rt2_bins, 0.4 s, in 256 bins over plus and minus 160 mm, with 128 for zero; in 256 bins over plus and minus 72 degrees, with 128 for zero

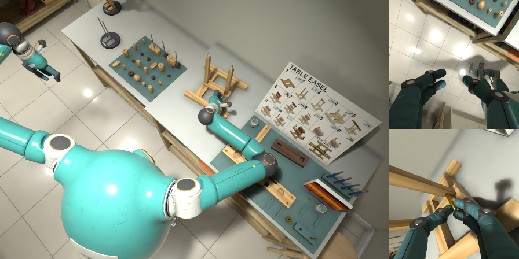R 594 -221 68, 79 -9 -61, -57 -49 -66, 0, tips 0 -9 145, 12 8 147, -12 5 145. L 341 441 302, 0 0 -100, 0 -100 0, 30, tips 0 25 146, 12 -23 147, -12 -23 147. Base. Camera 22 -297 1102, 33 13 -93, 32 -95 -2

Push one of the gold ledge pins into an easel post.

0 141 125 128 128 128 128 255 128 128 128 128 128 128 128 128 128 128 128 128 128 128 128 194 128 128 128 128 128 128 128 128 128 128 128 128
